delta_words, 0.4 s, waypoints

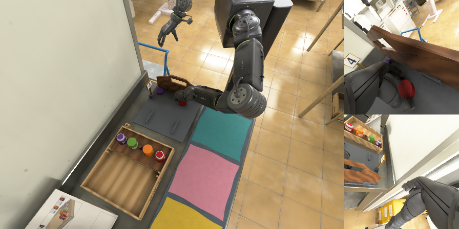R -39 635 867, 0 100 0, -90 0 -43, 81, tips 13 -10 103, 18 89 104, 3 90 105, -11 90 102, -24 88 86. L 29 835 603, 0 100 0, 68 0 -74, 59, tips 13 -4 105, 20 -75 105, 6 -75 106, -9 -34 56, -18 -33 50. Base. Camera 857, -3 85 52, 100 3 0

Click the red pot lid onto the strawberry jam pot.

R left 1 cw 1 L left 2 near 2 tipaway 0 open 1t500500500i501501500m500501500r500500499l500500500 B500500500
